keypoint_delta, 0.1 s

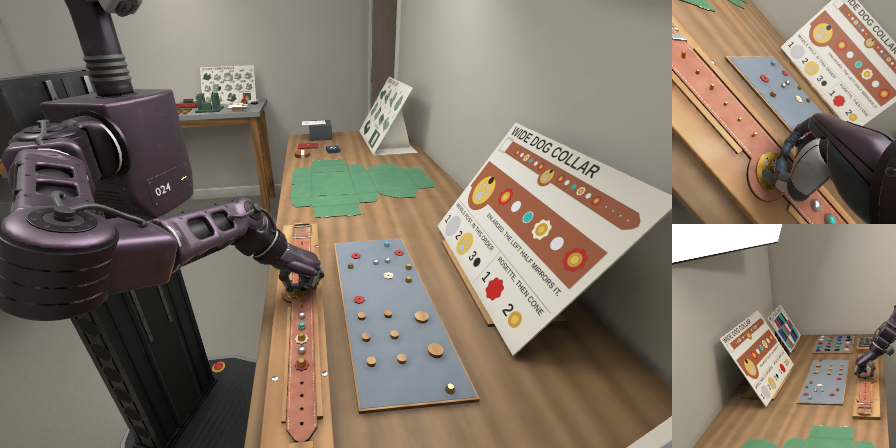R -77 436 537, 0 100 0, 97 0 25, 1, tips 15 29 90, 16 48 91, 5 38 53, -8 36 47, -18 35 43. Camera 1339, -2 48 88, 100 4 0

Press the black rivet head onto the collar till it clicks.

R500494500495500499505500501t499496500i500502500m500500500r500500500l500500500
